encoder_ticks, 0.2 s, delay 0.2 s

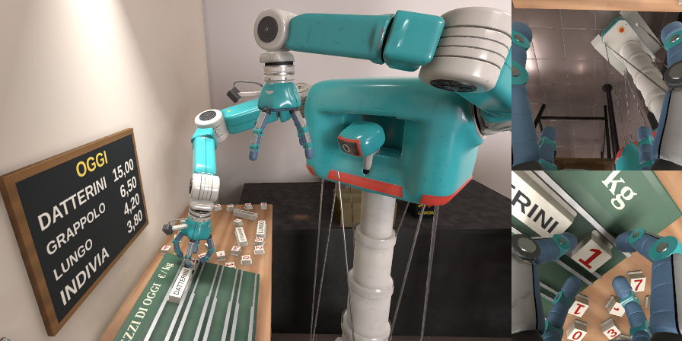R joints 64 50 -83 90 -118 72 18, 505 -287 94, 18 -18 -97, -73 -69 -1, 49, tips 0 -32 123, 31 0 123, 0 31 123, -31 0 123. L joints 106 22 -67 78 -74 99 -11, 419 -25 431, 0 0 -100, 0 -100 0, 126, tips 0 73 123, 73 0 123, 0 -73 123, -73 0 123. Torso joints 574. Base. Camera 846 372 573, -64 -71 -31, -73 68 -4
2778,2613,1104,3075,709,2869,2247,49,0,-32,123,31,0,123,0,31,123,-31,0,123,3257,2304,1281,2930,1201,3179,1928,126,0,73,123,73,0,123,0,-73,123,-73,0,123,574,0,0,2048

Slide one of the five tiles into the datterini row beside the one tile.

2709,2753,1141,3215,738,2849,2381,52,0,-33,123,33,0,123,0,33,123,-33,0,123,3257,2304,1281,2929,1201,3179,1928,126,0,73,123,73,0,123,0,-73,123,-73,0,123,574,0,0,2048
